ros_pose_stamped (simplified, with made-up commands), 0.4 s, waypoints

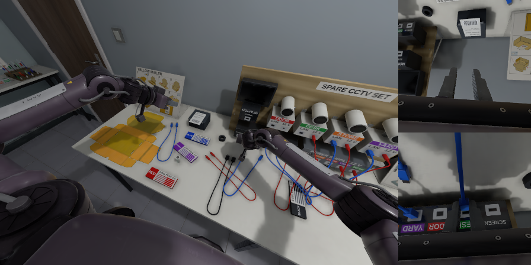R 683 -15 70, 64 -1 -77, 1 100 0, 14. L 554 353 313, 76 -21 -62, 26 97 0, 25. Base. Head 24 46. Camera 129 35 659, 63 28 -72, 41 -91 0
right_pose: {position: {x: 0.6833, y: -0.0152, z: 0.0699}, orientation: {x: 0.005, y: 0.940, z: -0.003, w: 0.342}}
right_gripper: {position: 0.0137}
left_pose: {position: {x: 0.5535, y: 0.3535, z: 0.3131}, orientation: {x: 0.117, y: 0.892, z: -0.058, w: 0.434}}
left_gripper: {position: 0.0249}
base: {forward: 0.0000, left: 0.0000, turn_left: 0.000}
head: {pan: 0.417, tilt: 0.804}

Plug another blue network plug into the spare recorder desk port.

right_pose: {position: {x: 0.6992, y: -0.0159, z: 0.0699}, orientation: {x: 0.005, y: 0.939, z: -0.003, w: 0.343}}
right_gripper: {position: 0.0000}
left_pose: {position: {x: 0.5536, y: 0.3535, z: 0.3131}, orientation: {x: 0.117, y: 0.892, z: -0.058, w: 0.434}}
base: {forward: 0.0001, left: 0.0000, turn_left: 0.000}
